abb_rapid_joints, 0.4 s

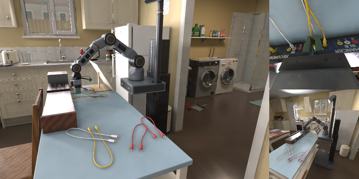R joints -7 48 86 0 46 6, 578 59 79, -1 0 -100, -2 100 0, 11. Torso joints 527. Base. Camera 658 1391 472, -37 -89 -28, -92 38 1
MoveAbsJ [-6.5,47.7,86.4,0.0,46.3,5.5], vmax, fine, tool0;
g_MoveTo 10.5;
Set_torso [527.5];
Set_base [0.0,0.0,0.0];

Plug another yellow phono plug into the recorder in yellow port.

MoveAbsJ [1.6,47.4,87.3,-0.1,45.7,-2.5], vmax, fine, tool0;
g_MoveTo 0.0;
